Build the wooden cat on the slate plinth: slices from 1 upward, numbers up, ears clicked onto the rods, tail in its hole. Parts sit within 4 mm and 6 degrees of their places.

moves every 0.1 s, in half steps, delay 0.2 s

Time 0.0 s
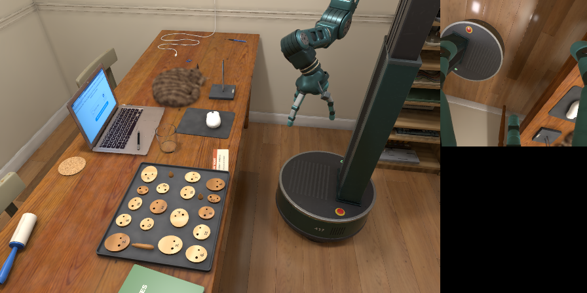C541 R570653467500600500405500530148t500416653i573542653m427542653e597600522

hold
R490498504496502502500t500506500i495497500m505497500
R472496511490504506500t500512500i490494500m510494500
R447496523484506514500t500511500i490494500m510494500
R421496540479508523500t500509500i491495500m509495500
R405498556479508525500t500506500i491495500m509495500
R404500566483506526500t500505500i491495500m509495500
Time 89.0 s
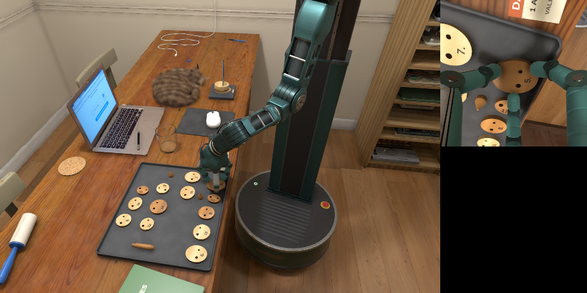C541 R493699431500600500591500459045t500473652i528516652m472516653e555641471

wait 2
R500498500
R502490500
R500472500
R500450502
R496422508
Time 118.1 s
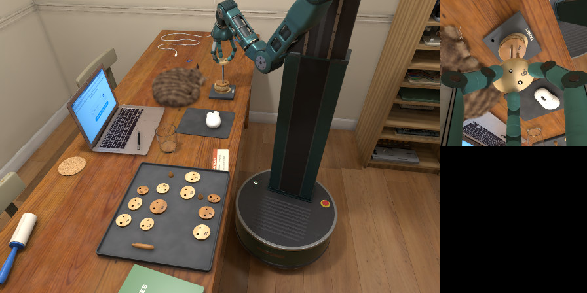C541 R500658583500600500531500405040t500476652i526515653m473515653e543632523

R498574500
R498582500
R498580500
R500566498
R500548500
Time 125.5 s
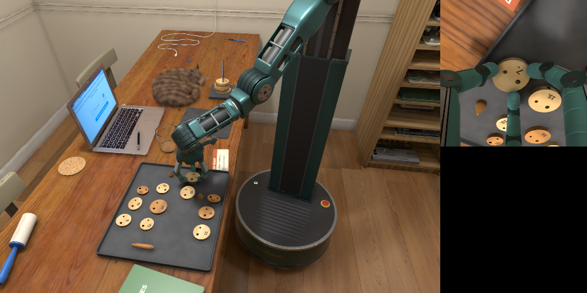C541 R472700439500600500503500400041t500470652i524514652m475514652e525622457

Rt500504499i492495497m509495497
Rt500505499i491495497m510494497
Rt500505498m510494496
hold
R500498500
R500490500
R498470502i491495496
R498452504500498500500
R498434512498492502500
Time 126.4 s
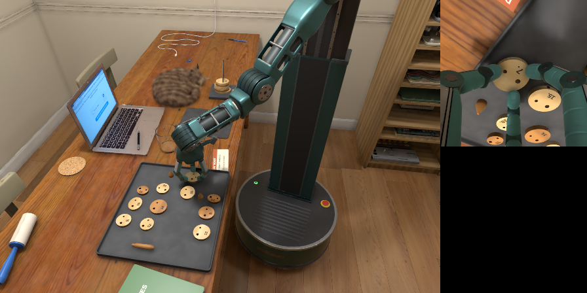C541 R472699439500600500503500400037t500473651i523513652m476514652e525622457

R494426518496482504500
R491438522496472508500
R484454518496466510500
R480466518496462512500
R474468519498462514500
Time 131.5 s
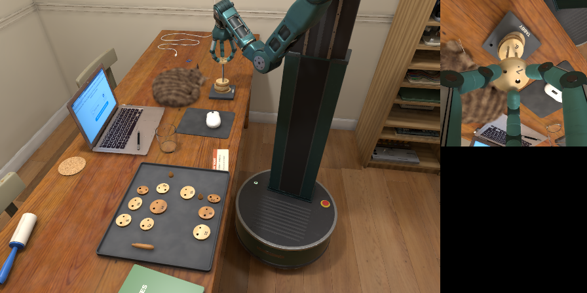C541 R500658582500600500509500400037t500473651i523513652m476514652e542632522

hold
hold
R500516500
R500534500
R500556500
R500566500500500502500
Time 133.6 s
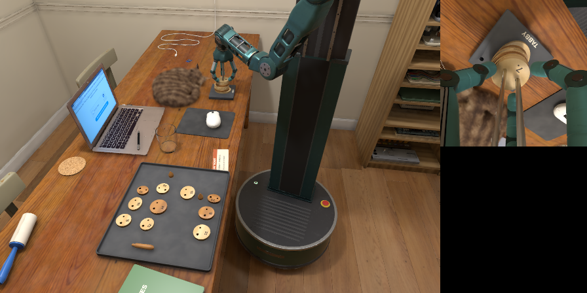C541 R500681582500600500509500400050t500466652i529517653m471517653e547635517

R494392492i496498499m504498499
R488398480t500506498i492495497m508495497
R471426451498498498500t500501500i498499500m502499500
R456458421498494498500i501501501m499501501
R450484401500490498500t500499501
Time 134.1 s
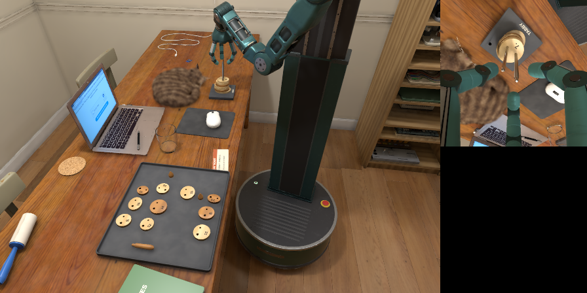C541 R499658580499600500509501400042t500470652i525514652m475514652e542632521

R452496395500490500500
R454502393498488500500
R458504395498488500500
R462506393498488500500
R463510391498488500500
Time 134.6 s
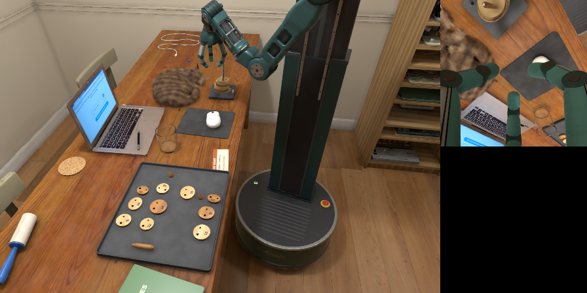C541 R487652557500600500516501401043t500470652i526515653m474515653e536633512

R465510389500486500500
R471512389500486500500
R475514389498486500500
R477516390498486500500
R479518390498486500500
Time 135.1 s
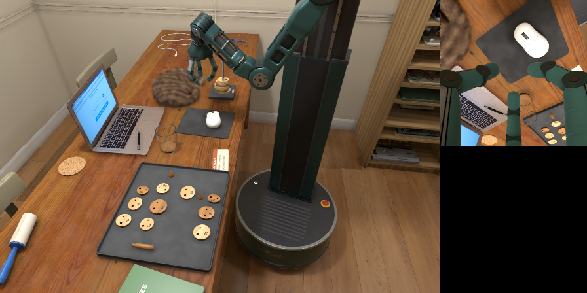C541 R478654529500600501528501404043t500470652i526515653m474515653e536635499

R483518388498486500500
R485520388498486500500
R489520386500486500500
R491522386500486500500
R495522388498486500500
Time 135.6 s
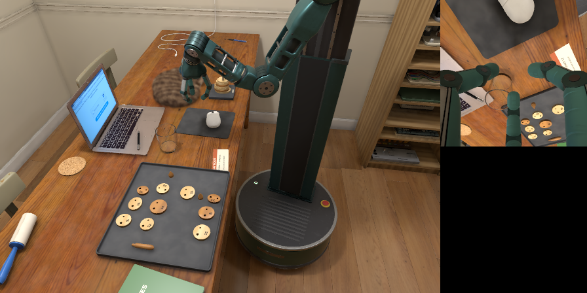C541 R473659500500600500539500408043t500470652i526515653m474515653e536636488

R497524390498486500500
R501524390498486500500
R503526388498486500500
R505526388498486500500
R509528390498486500500
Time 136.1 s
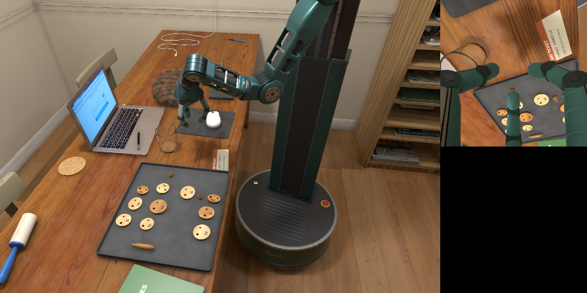C541 R472665472500600501550500414043t500470652i526515653m474515653e537635477

R513530392500486500500
R517532392500486500500
R519532392498486500500
R524534393498488500500
R526536395498488500500
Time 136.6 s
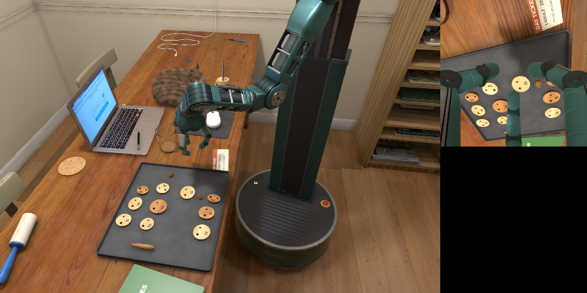C541 R474673444500600501561501421043t500470652i526515653m474515653e537632465

R530540397498488502500
R532544399498488500500
R534548405498490500500
R532550411498492500500
R526546433
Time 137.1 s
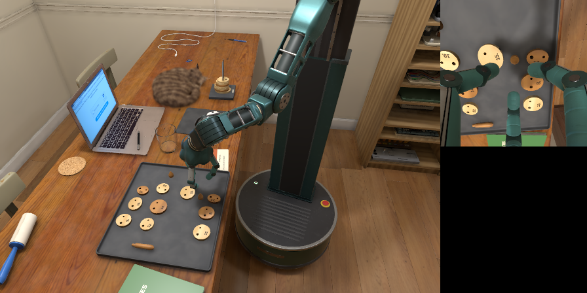C541 R481683417500600501569500428043t500470652i526515653m474515653e538627452

R519534454
R509518478
R504506492
hold
hold
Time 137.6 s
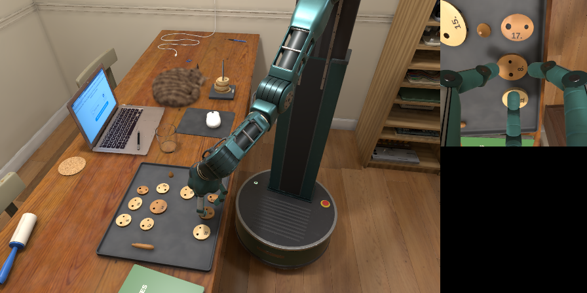C541 R487692401500600500572500430043t500470652i526515653m474515653e537619441

R498510500500498500500
R496520500
R496528500
R498528502
R500524502
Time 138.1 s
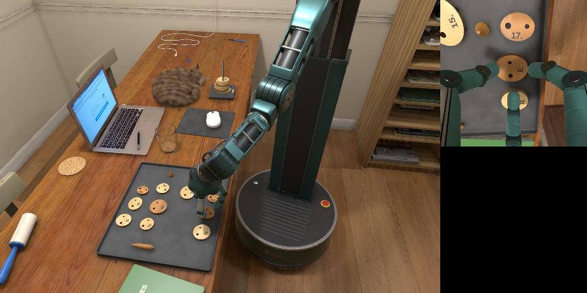C541 R486694401500600500572500431043t500470652i526515653m474515653e536618440

R500516500
R500508500
R500502498
R500502500
Rt500505500i495497500m505497500
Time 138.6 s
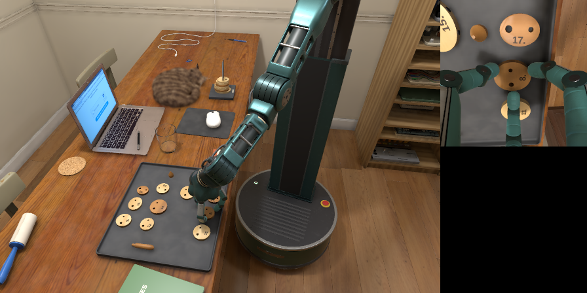C541 R486699401500600500572500431043t500470652i526515653m474515653e535615438

hold
Rt500499500
Rt500503499i495497498m505497498
Rt500506498i492495496m508495496
Rt500510497i490494495m510494495
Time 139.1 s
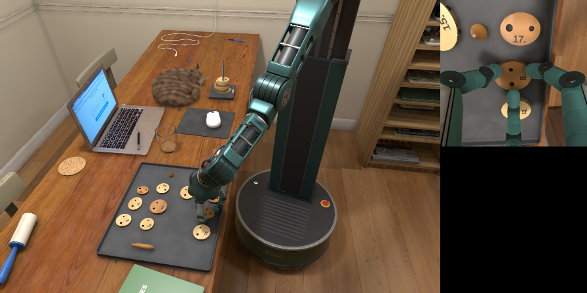C541 R486699401500600500572500431036t500473652i523513653m477513653e534615438

Ri489494495m511494495
Rt500508497i488493495m512493495
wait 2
R500498502
R500490502
R500472502
R500450502
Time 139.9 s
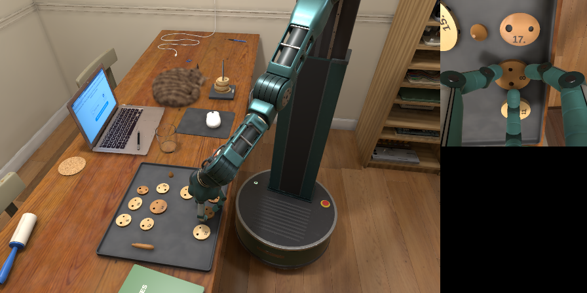C541 R486699401500600500572500431034t500475652i522513652m478513652e535615438

R498424512
R495406524500498500500
R489400544500496502500
R485404560500496502500
R480414576500496502500
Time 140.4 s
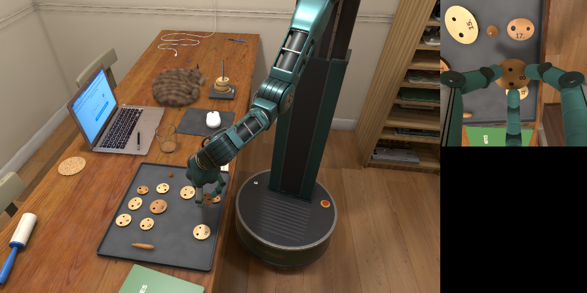C541 R485682404499600499573500431034t500475652i522513652m478513652e538622444

R476422585500494502500
R474434595500494502500
R474442601500494502500
R476454607500494502500
R479460611502496504500
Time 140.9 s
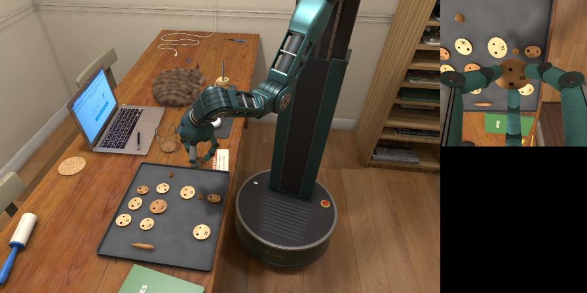C541 R480662425497600498576501435034t500475652i522513652m478513652e539629456

R483466612
R487470612502498502500
R493476614502498500500
R497480616504498498500
R501484616
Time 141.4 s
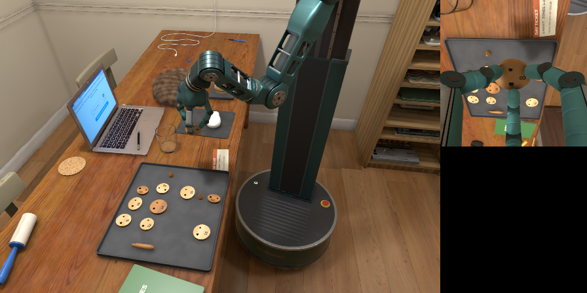C541 R476652453495600498578503437034t500475652i522513652m478513652e538634469

R505486616502500498500
R509492616502502498500
R509494618502502498500
R509498618502502496500
R509500616
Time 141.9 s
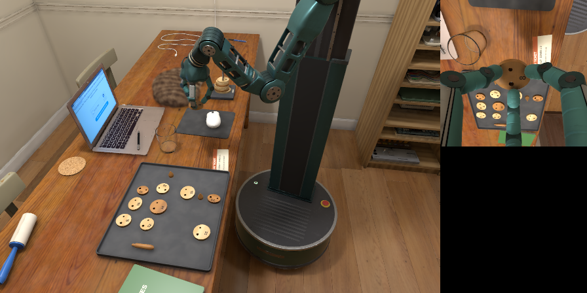C541 R477649483497600499578502437034t500475652i522513652m478513652e539637482

R507506614502502496500
R507510610
R504514592
R501514564
R501510534
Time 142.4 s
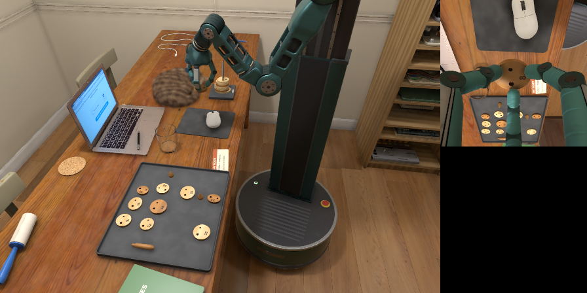C541 R479650512500600500577500436034t500475652i522513652m478513652e540638493

hold
hold
hold
hold
hold
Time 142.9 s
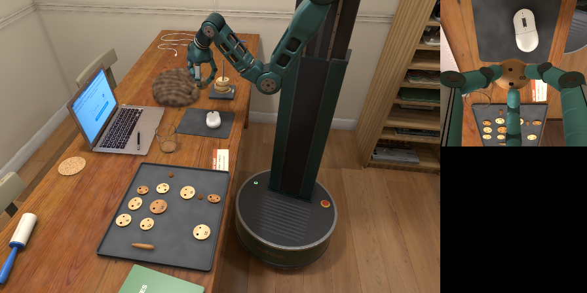C541 R479652519500600500577500436034t500475652i522513652m478513652e542638497

B494500500
B483500500
B468500500
B455500500
R504498510498500500500 B445500500
B438500500
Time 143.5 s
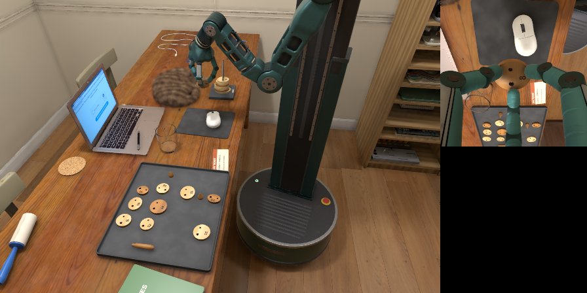C541 R481652523500600501577501436034t500475652i522513652m478513652e544638502

B434500500
B433500500
B436500499
B442500499
B451500499
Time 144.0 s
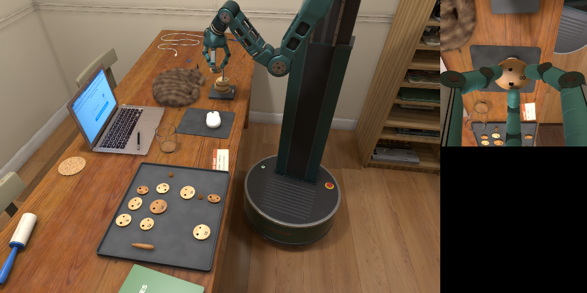C541 R494652553500600500577500436034t500475652i522513652m478513652e556638531

B462500500
B475500500
hold
hold
hold
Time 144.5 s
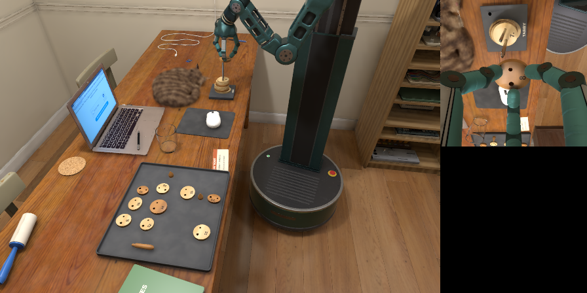C541 R504652575500600500577500436034t500475652i522513652m478513652e565638552

hold
hold
hold
hold
hold
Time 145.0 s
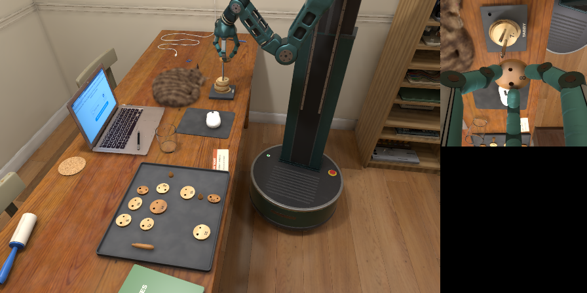C541 R503652574500600500577500436034t500475652i522513652m478513652e565638553

hold
R494502516
R489504534
R485510540
R487516532
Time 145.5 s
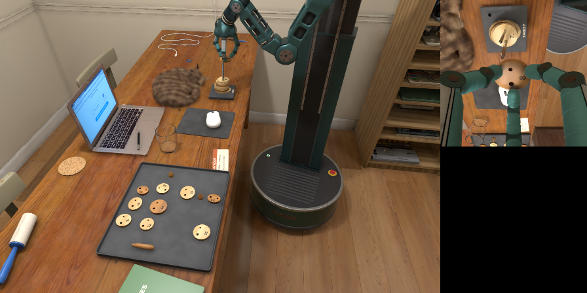C541 R503652575500600500577500436034t500475652i522513652m478513652e565638553

R492512516
R498504504
hold
hold
hold
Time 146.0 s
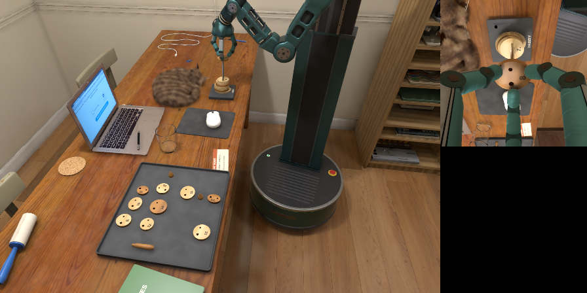C541 R501655582500600500577500436034t500475652i522513652m478513652e564637556

hold
R500504500
R500506500
R500510500
R500510500
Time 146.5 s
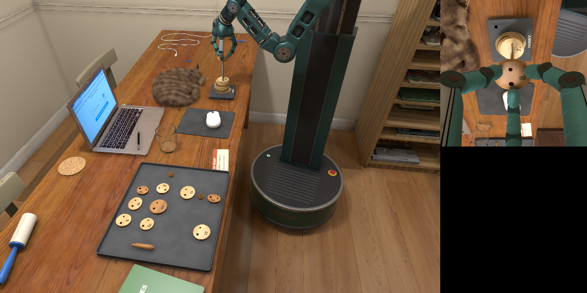C541 R501655582500600500577500436034t500475652i522513652m478513652e565637555

R500510500
R500512500
R500516500
R500500500
hold
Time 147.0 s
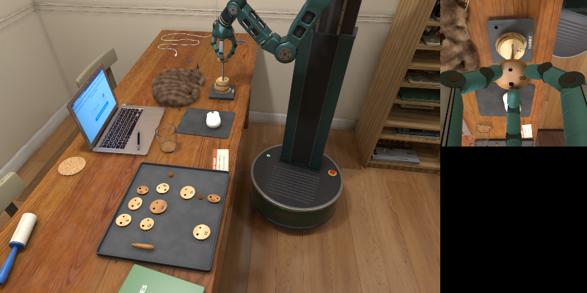C541 R501656582499600500577501436034t500475652i522513652m478513652e565638555

hold
hold
hold
hold
hold
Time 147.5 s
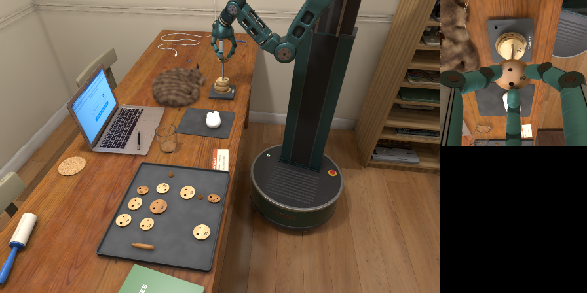C541 R501656582500600500577500436034t500475652i522513652m478513652e565638555

R500502500
R500506498
R502510498
R502514498
R498500500500500500500
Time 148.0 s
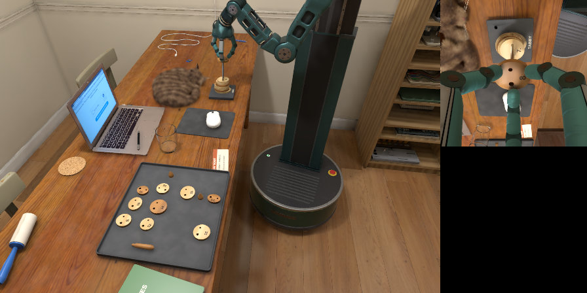C541 R501656582500600500577500436034t500475652i522513652m478513652e565638555

R500500500
hold
hold
hold
hold
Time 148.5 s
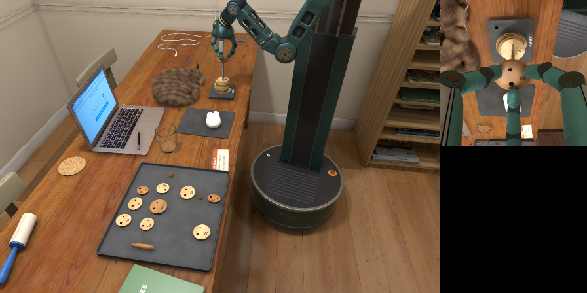C541 R501656582499600501577501436034t500475652i522513652m478513652e565638555

hold
R500502500
R500504498
R500508498
R500512500
R500500500
